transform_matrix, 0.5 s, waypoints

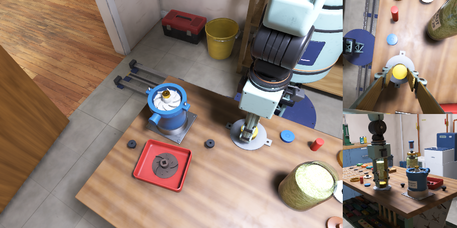R 556 -48 838, 0 0 -100, 100 2 0, 51. Camera 955 -18 1481, -43 -36 -83, -51 85 -11
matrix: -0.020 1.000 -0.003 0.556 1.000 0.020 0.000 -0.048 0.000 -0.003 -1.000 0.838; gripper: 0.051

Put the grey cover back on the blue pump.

matrix: -0.010 1.000 0.001 0.565 1.000 0.010 -0.006 -0.077 -0.006 0.001 -1.000 0.943; gripper: 0.041
